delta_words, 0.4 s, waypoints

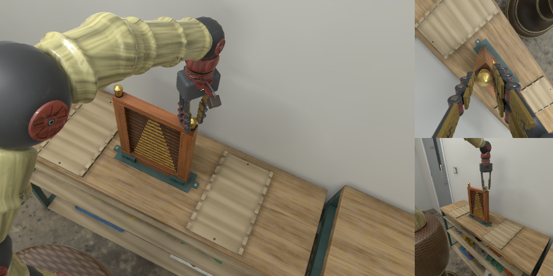R 47 734 543, 0 100 -1, -88 0 -48, 32. Base. Camera 1103, 10 83 55, 99 -12 0

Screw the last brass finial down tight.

R right 0 ccw 53 close 18 B500500500
